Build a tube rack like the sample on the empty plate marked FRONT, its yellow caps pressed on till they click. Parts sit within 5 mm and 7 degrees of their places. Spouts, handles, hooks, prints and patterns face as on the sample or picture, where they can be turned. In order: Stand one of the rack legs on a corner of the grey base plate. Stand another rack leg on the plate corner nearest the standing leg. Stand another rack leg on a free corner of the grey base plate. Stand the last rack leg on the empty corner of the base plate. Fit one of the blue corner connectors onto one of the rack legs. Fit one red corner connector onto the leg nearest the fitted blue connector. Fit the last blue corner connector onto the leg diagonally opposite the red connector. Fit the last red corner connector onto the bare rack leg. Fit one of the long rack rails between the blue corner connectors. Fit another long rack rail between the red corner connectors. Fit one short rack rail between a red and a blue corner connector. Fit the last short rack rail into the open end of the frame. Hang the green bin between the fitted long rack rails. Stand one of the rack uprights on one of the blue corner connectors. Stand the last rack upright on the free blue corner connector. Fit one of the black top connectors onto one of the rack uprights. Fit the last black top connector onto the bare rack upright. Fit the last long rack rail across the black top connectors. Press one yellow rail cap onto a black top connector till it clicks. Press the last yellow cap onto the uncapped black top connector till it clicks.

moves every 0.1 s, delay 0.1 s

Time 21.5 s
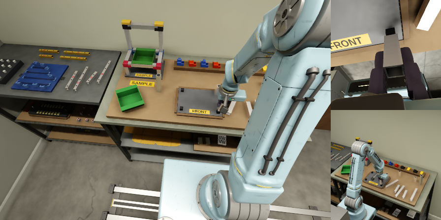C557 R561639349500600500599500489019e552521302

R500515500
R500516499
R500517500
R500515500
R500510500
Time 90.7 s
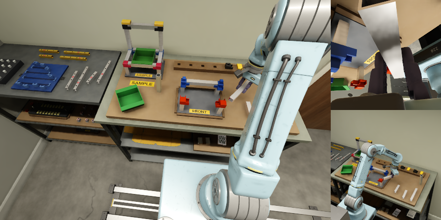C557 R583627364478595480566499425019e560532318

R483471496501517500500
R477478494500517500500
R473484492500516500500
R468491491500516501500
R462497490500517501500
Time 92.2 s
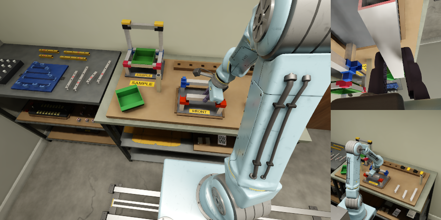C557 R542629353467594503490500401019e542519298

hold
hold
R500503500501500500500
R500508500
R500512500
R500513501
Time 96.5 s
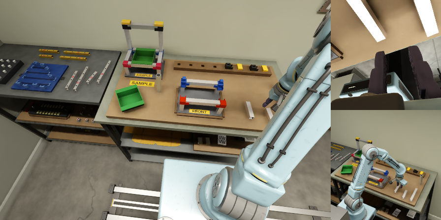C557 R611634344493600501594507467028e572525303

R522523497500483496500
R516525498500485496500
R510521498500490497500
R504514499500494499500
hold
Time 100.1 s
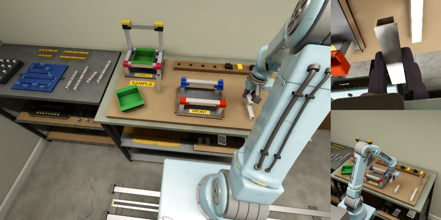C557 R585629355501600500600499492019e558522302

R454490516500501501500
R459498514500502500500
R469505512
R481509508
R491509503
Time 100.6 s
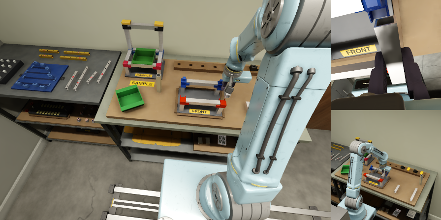C557 R564627363501600500599499490019e548521303

R498506500500500501500
hold
hold
hold
R500504501
R500508501
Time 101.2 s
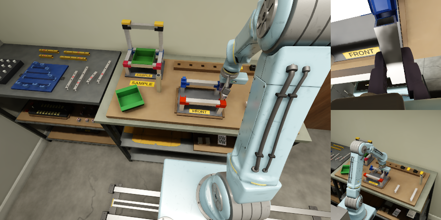C557 R563629363500600500599500490019e547522305

R500512501
R500514500501500499500
R500513500
R500510500500500500500
R500505500
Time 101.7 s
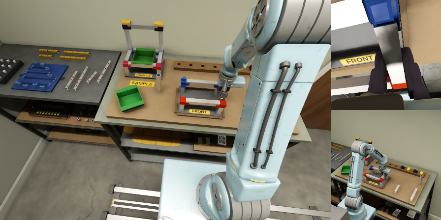C557 R563636364501600501599499490019e547524309

hold
hold
R500500500500500500510
R500500500500500500509
hold
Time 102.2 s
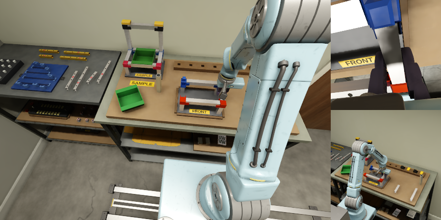C557 R563637364500600501599500490023e547525309

hold
R499498500
R498493500
R498489500
R499488500
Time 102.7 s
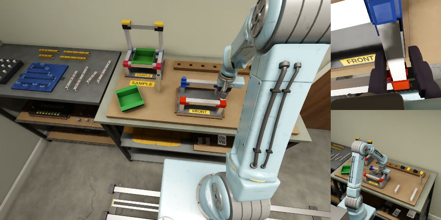C557 R562635364500600501599500490028e547524309

R505487498
R515485496
R527488492
R539497488500499500500
R545507486
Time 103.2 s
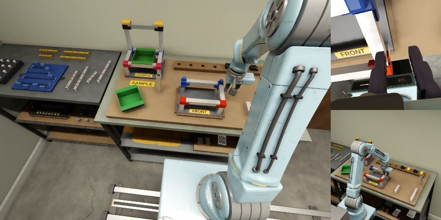C557 R571628361500600501599500490028e550522303

R546512486499499500500
R545517486499498500500
R541523487e522511514
R533527490
R522529493
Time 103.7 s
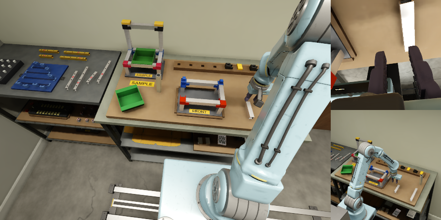C557 R595638354500600500600500492028e562525307

R512525496
R505518498
R501510500
hold
R500500500
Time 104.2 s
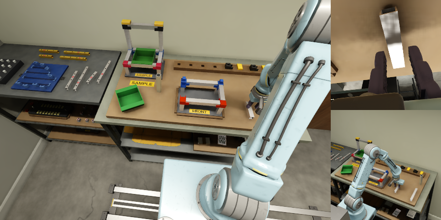C557 R600648352500600500600500492028e569530314

hold
hold
R500507500
R501514500500499500500
R502517500
R502515500
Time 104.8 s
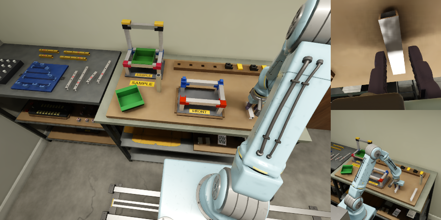C557 R600652352500600500600500493028e570532316

R501509500
R501502500
hold
R500500500500500500483
hold
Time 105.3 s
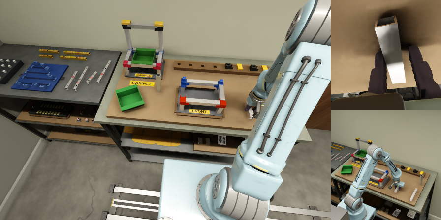C557 R601655352500600500600500493028e572534318

hold
hold
hold
hold
R500497500500500500490
R500492500
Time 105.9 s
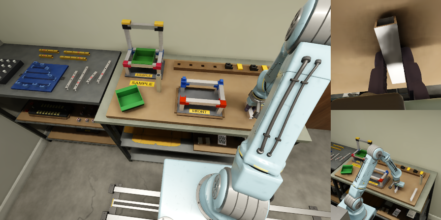C557 R601655352500600500600500493019e572534318

R499482500
R498470500
R493462501
R484457503
R473459505
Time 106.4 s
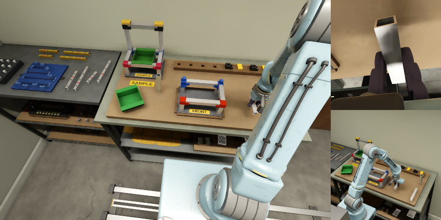C557 R599642352500600500600500493019e567528310

R462466507500501500500
R455479509
R450488510
R449494510
R448495511500501501500
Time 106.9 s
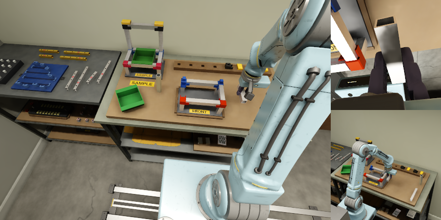C557 R578627356501600500600499492019e554520300

R448496511
R447496510
R447496510500500500500
R447496511e476503502
R447498511500501500500
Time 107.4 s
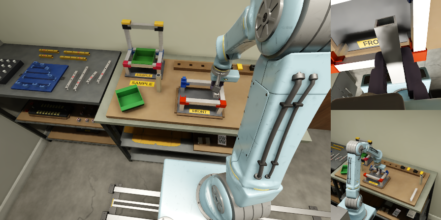C557 R549624362500600500600500491019e543520299

R448499511
R452503510
R460509508
R472513506
R485513503
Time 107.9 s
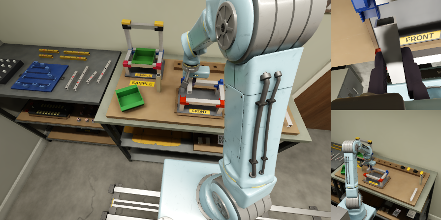C557 R522625367500600500599500490019e531523303

R495510501
hold
R501500500500501500500
hold
R500500500
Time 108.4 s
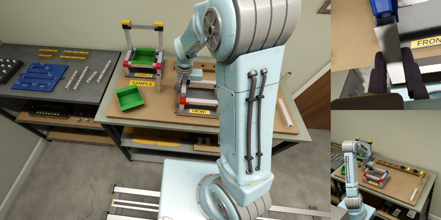C557 R518629368500600500599500489019e528525305

R500502500
R500506500
R500510500
R500513500
R501513500
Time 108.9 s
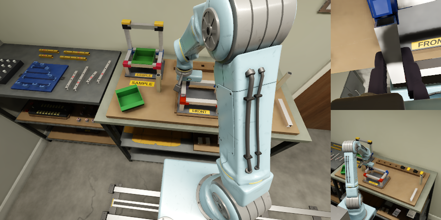C557 R518632368500600500599500489019e527526307

R501511500
R500508500
hold
hold
R500500500500500500510
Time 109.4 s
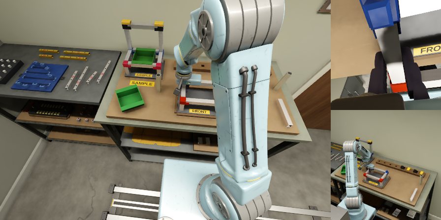C557 R518637368500600500599500489019e527528309

R500500500500500500509
hold
hold
hold
R499496500
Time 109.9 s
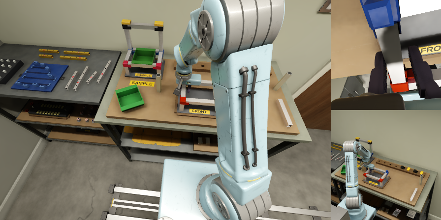C557 R518637368500600500599500489028e527528309

R498491500
R498488500
R497488500
R489484500500498500500
R478482498500495500496
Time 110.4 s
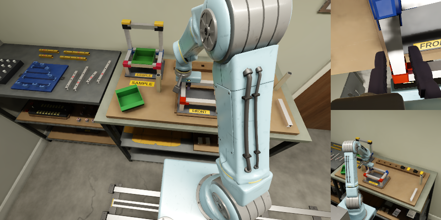C557 R517632368500600500599500489028e527526307

R464486496500493500500
R455493495500492500495
R449499495500491500500
R449502495500490500500
R449503495500490500500
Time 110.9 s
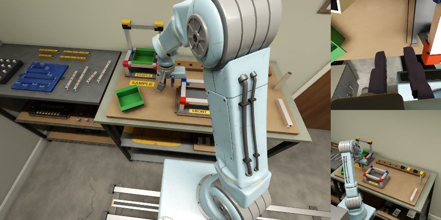C557 R497626366500600500600500502022e520526304

R449503495500491500496
R448503495500490500500
R449504495500490500500
R450504495500491501500e473515502
R450506495500491501496
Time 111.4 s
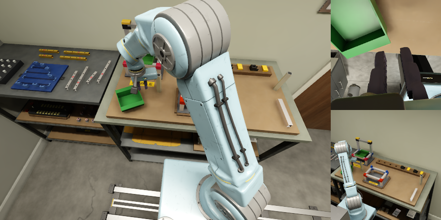C557 R468628363501600500598499521018e507533305

R450511495500491500500
R454517496500491500500
R465522497500493501500
R478525498500496501500
R489521499
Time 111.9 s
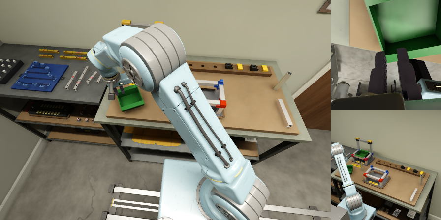C557 R443636360500600500593500537014e493544308

R496514500
R500506500
hold
hold
hold
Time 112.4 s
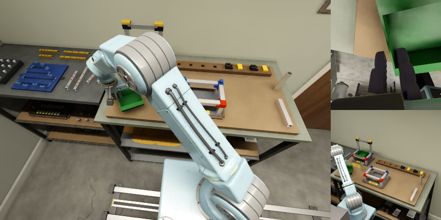C557 R440642360500600500592500538014e490548310

R500504500
R500510500
R501516501500499500500
R502519501
R502517501
R501512500
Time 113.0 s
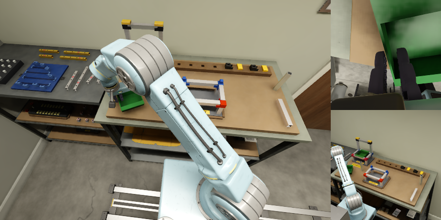C557 R441649360500600500592500539014e489551311

R501506500
hold
hold
R500500500500500500486
hold
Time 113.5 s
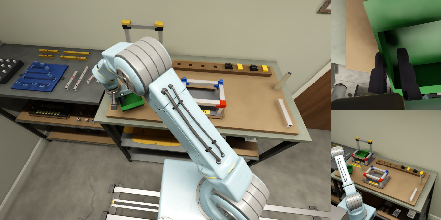C557 R441652360500600500592500539014e488552312

hold
hold
hold
hold
R499499500
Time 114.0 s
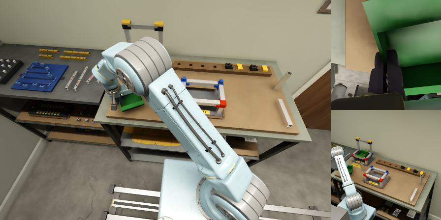C557 R441652360500600500592500539002e488552312

R499495500
R500488500500501500500
R501476500500503499500
R501465500500504499500
R504456500500505500500
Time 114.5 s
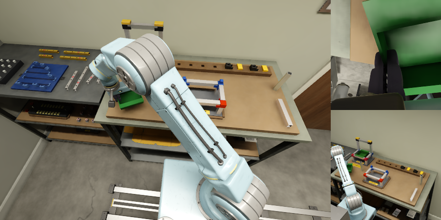C557 R441644360500600500593500536002e489549311

R509451501500506500500
R520453502500507500500
R531460502500508500500
R542473503500508500500
R548485503500508499500
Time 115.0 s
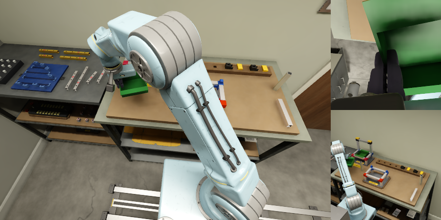C557 R452620361499600500597501524002e499537304

R551494504500507499500
R553498504500506500500
R553500503500506500500
R552501503500506499500
R552501504500506499500
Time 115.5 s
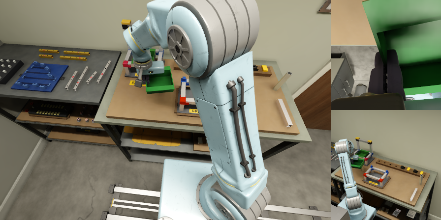C557 R480618363499600500599501511002e514527300

R553500504500506500500
R554500504500506500500
R552501504500506499500
R552503504499506499500
R550505503500506500500
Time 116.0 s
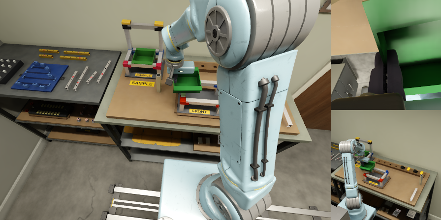C557 R510619366500600500600500499002e527522299

R543510503500506500500
R534514502500506499500e505502508
R520514502500504499500e500504508
R508511501
R502506500
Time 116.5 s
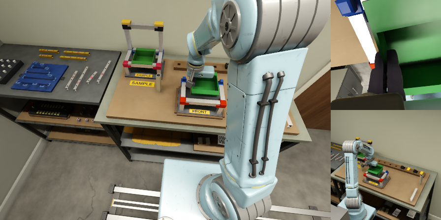C557 R528625367500600500599500490002e533522302

hold
hold
R500500500
R500501500
R500506500
R499512500500501500500
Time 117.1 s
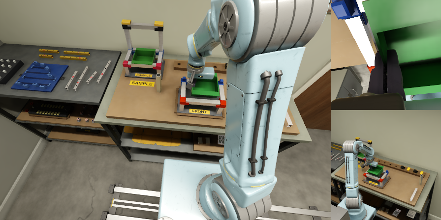C557 R529626367500600500599500490002e533523303

R499519500
R500523500
R500521500
R500515500
R500507500
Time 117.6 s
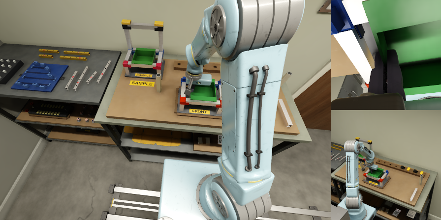C557 R528636367500600500599500489002e531526309

hold
hold
hold
R500500500500500500510
R500500500500500500505
hold
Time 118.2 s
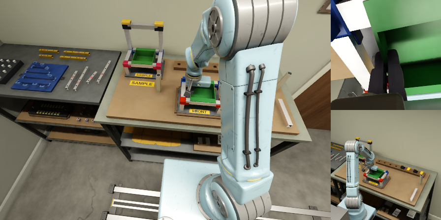C557 R528638367500600500599500489008e531527310

hold
R499497500
R498493500
R498488500
R499483500
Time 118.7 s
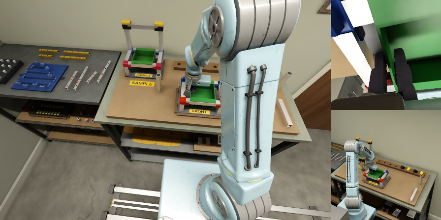C557 R528636367500600500599500489011e531527309

R495478502500501500503
R487474506500502500500
R476475512500504500506
R466480516499507500500
R459485519499508500505
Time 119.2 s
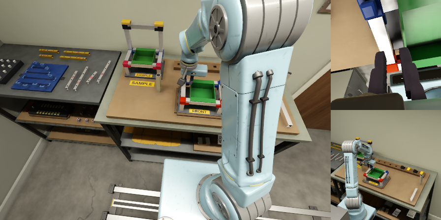C557 R520623371500600500599500484017e529524304

R455488521500508500500
R455491520500508500505
R456495520500508500500
R460500519501508500503
R467506516501506500500
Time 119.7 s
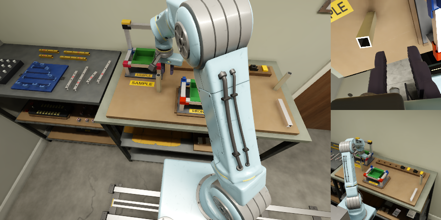C557 R496618381501600500595499469029e518531309

R478510511500504501500
R490511505500502501500
R497508502
hold
hold
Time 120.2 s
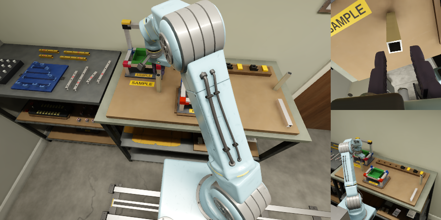C557 R487623385500600500593500464030e511537314

hold
hold
R500504499
R500510499
R500516499
R501520500
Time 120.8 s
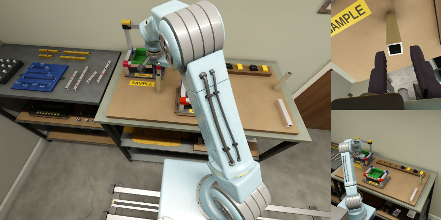C557 R487625385500600500593500464030e511537315

R501521500e493507505
R501521499
R501517499
R502512500
hold
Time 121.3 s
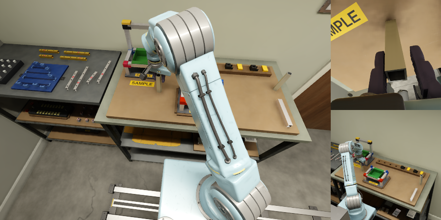C557 R488636385500600500593500464030e508541318

hold
R500500500
R500500500500500500481
hold
hold
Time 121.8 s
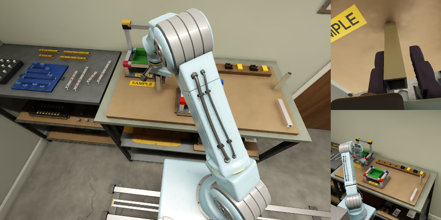C557 R488637385500600500593500464027e508542318

hold
hold
hold
R500498500500500500491
R500493500
R502485500
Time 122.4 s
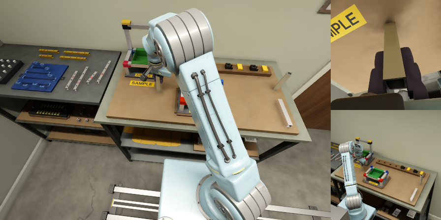C557 R488637385500600500593500464019e508541318

R504476500500499500500
R510468499500498500500
R519462498500496500500
R527462498500493500500
R533465498500492500500
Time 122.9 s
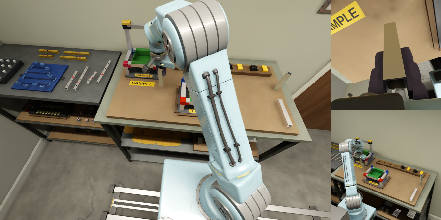C557 R493623384500600500594500467019e514535313

R536468498500491500500
R539471497500490500500
R537478497499491500500
R532488498499492499500
R523498499500494499500
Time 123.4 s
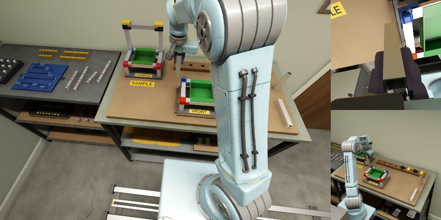C557 R513606383499600500599501484019e527526307

R512505499
R504507500500499500500
hold
R500501500
hold
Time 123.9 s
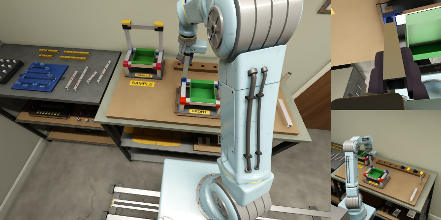C557 R519607383500600500599500490019e530525307

hold
R500505500
R500511500
R500516500
R500518500
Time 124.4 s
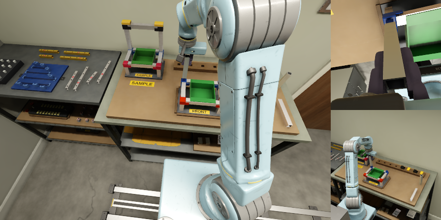C557 R519609383500600500599500490019e529526308

R500517500
R500518500
R500515500
hold
hold
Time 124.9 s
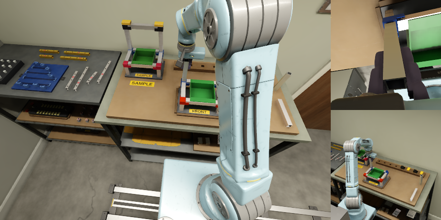C557 R519614383500600501599500490019e529527310

R500506500
R500502500500500500510
R500501500500500500509
hold
R501499500
